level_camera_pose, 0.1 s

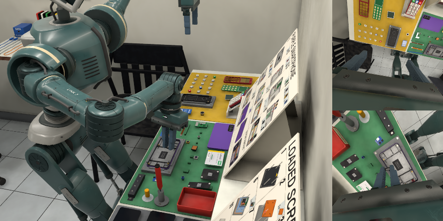R -37 684 931, -10 98 -14, -80 1 60, 13. L 70 439 1368, 0 100 0, -29 0 -96, 110. Base. Camera 759, -3 51 86, 100 7 0
R491671483490598486420501560013 L518610592500600500471500404110 B500500500

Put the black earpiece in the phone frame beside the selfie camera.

R491671496493599485411501545011
